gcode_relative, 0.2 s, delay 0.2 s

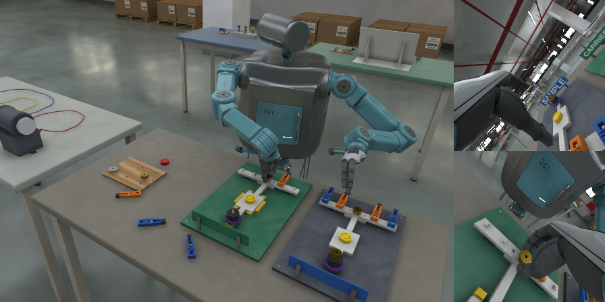R 473 28 53, -1 -1 -100, -98 20 0, 31, tips 15 24 124, 24 70 125, 7 70 125. L 571 290 131, 70 8 -71, -71 19 -68, 96, tips 15 12 123, 21 -106 124, 4 -106 125. Base. Camera 1479 175 748, -82 -25 -51, -30 95 2

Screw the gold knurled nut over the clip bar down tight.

T1 G91 G1 X0.0 Y0.3 Z-0.2 A-0.1 B-0.4 C-0.5 S18.6
T1 M100 (thumb) 0.1 1.7 0.0
T1 M100 (index) 0.0 -2.9 0.0
T1 M100 (middle) 0.0 3.1 0.2
